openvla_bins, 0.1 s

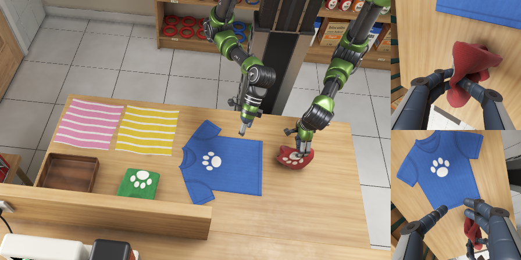R 189 -7 1366, -4 55 83, 40 -76 52, 29, tips 0 -24 146, 12 22 147, -12 22 147. L 421 91 1440, -1 80 60, -8 -60 80, 1, tips 0 9 143, 12 -10 146, -12 -8 145. Base. Camera 1356, 4 -56 -83

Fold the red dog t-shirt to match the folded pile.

128 128 128 128 128 128 58 128 128 128 128 128 128 128 128 128 128 133 130 130 128 128 0 128 128 128 128 128 128 128 128 128 128 128 128
